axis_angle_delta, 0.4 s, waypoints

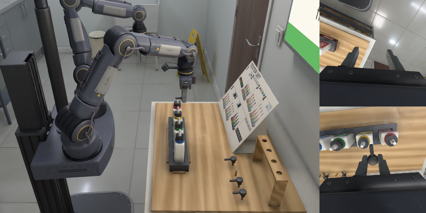R 500 19 224, 0 0 -100, 10 99 0, 24. L 319 329 294, 0 0 -100, -23 97 0, 67. Base. Camera 292 -1119 907, 7 84 -53, 100 -9 0

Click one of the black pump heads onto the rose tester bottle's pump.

right position: -2.1 4.8 0.1; rotation: 0.63 0.76 0.15 0.2; gripper: 1.1
left position: 0.0 0.0 0.0
